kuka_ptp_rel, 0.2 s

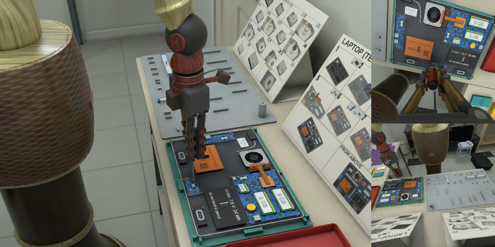R joints 32 21 43 95 0 21 127, 449 -261 958, 0 0 -100, 36 -93 0, 16. Torso joints 409. Camera 384 -1005 1539, 6 82 -56, 99 -10 -5

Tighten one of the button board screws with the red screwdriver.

PTP_REL {A1 -0.08, A2 0.06, A3 -0.07, A4 0.01, A5 -0.38, A6 -0.03, A7 21.99}
GRIP(0.0)
